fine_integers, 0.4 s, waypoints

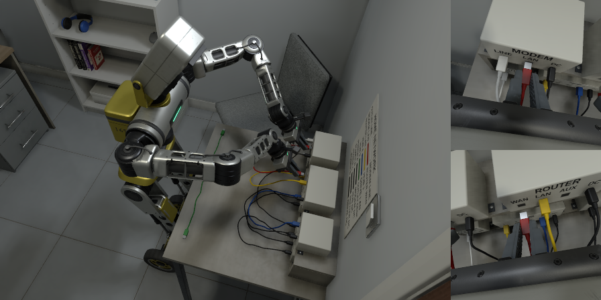R 567 64 158, 65 -1 -76, 0 -100 0, 14. L 581 208 156, 65 1 -76, 1 -100 0, 14. Base. Camera 493 -754 1285, -16 59 -79, 96 28 1
56677,6411,15806,29438,-49,10821,1374,58112,20808,15640,-29433,-71,-10839,1376,0,0,0

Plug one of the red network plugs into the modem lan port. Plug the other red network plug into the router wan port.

56589,6377,15802,29425,-185,10829,0,59187,20777,15645,-29436,-70,-10842,0,-4,-5,-1
